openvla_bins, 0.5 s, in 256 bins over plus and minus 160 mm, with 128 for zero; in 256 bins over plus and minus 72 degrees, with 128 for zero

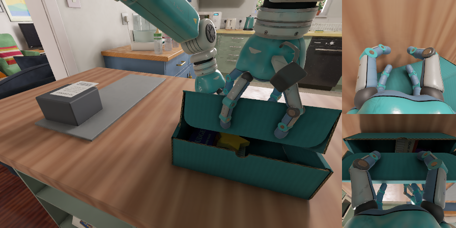R 143 -5 280, 5 78 63, -46 -55 70, 96, tips 0 -56 124, 56 0 124, 0 53 124, -53 0 123. L 136 -2 466, 33 86 38, 86 -44 27, 51, tips 0 32 123, 32 0 123, 0 -33 124, -31 0 123. Base. Head 20 31. Camera 1107, 0 -85 -52

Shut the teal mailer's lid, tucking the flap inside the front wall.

128 128 128 128 128 128 128 128 133 127 123 128 127 127 123 126 133 128 127 128 128 128 128 128 128 101 128 128 128 128 128 128 128 129 127 127 128 128 128 128 128 128 128
